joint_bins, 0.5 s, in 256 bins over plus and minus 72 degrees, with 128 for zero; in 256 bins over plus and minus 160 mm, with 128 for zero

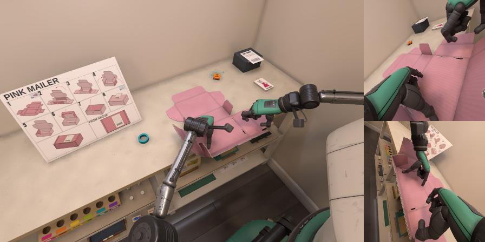R joints 38 90 -30 133 75 -42 11, 468 -230 61, 13 4 -99, 80 58 13, 29, tips 16 16 107, 16 78 108, 6 44 74, -10 40 66, -21 39 60. L joints 75 22 -66 90 61 -62 17, 556 -77 11, -10 -13 -99, -69 72 -3, 75, tips 15 16 120, 15 -104 124, 6 -44 74, -10 -40 66, -21 -39 60. Torso joints 150. Base. Camera 226 261 678, 54 -33 -77, -57 -82 -5

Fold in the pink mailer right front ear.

132 152 112 145 114 147 156 76 128 128 128 128 128 128 128 128 128 128 128 128 128 128 128 128 128 128 128 128 128 128 158 128 128 128 128 128 128 128 128 128 128 128 128 128 128 128 128 128 128 128
